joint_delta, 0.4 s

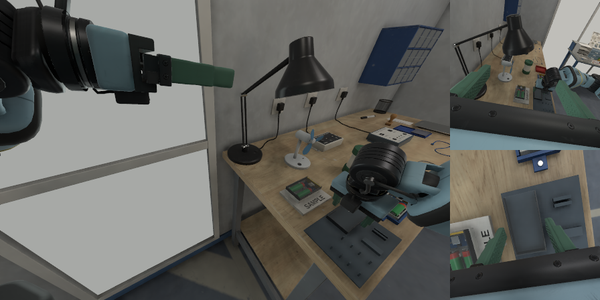R joints 114 43 -83 104 -112 100 105, 556 -256 40, 24 -25 -94, -73 -68 0, 66. L joints 121 57 -45 134 75 -58 -136, 442 117 395, 68 -71 -17, -72 -70 2, 110. Torso joints 379. Base. Camera 210 23 422, 81 21 -55, 26 -97 0

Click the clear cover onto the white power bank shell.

R484500492483485482490500 B500500500
